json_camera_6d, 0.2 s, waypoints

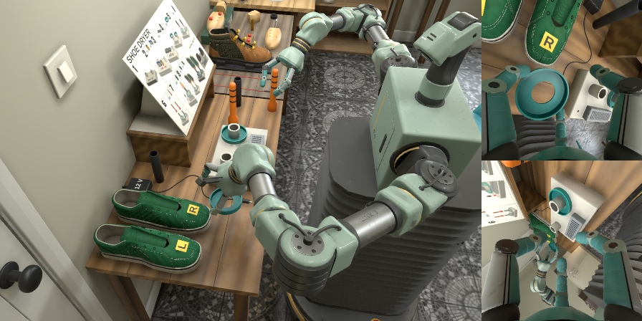R 106 -240 1228, -55 82 14, 83 56 -3, 52, tips 0 -34 147, 30 17 146, -29 17 147. L -61 84 1028, -38 35 86, -65 -76 2, 104, tips 0 57 147, 52 -33 146, -52 -33 146. Base. Camera 951, 1 -68 -73
{"right": {"position": [0.106, -0.240, 1.228], "rotation": [0.102, -0.105, 0.989, 0.829, 0.559, -0.026], "gripper": 0.052, "thumb": [0.000, -0.034, 0.147], "index": [0.030, 0.017, 0.146], "middle": [-0.029, 0.017, 0.147]}, "left": {"position": [-0.061, 0.084, 1.028], "rotation": [-0.660, 0.546, -0.516, -0.647, -0.762, 0.021], "gripper": 0.104, "thumb": [0.000, 0.057, 0.147], "index": [0.052, -0.033, 0.146], "middle": [-0.052, -0.033, 0.146]}, "base": [0.000, 0.000, 0.000]}

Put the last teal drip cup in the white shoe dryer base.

{"right": {"position": [0.107, -0.240, 1.228], "rotation": [0.102, -0.105, 0.989, 0.829, 0.559, -0.026], "gripper": 0.052, "thumb": [0.000, -0.035, 0.146], "index": [0.030, 0.017, 0.146], "middle": [-0.030, 0.017, 0.147]}, "left": {"position": [-0.062, 0.017, 1.065], "rotation": [-0.634, 0.563, -0.531, -0.667, -0.745, 0.007], "gripper": 0.089, "thumb": [0.000, 0.056, 0.147], "index": [0.048, -0.031, 0.146], "middle": [-0.047, -0.032, 0.146]}, "base": [0.000, 0.000, 0.000]}
